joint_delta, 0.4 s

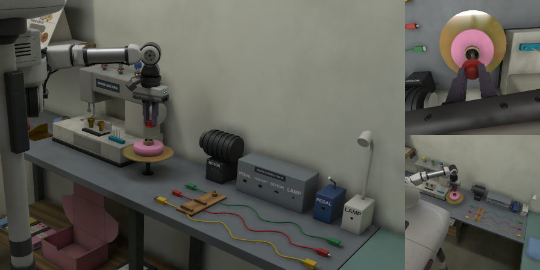R joints -55 93 85 106 86 93 120, 727 17 186, 1 -1 -100, -16 99 -1, 20. Torso joints 621. Base. Camera -464 -1099 708, 75 57 -33, 61 -79 5

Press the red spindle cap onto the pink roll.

R493481533523529480487480 B500500500
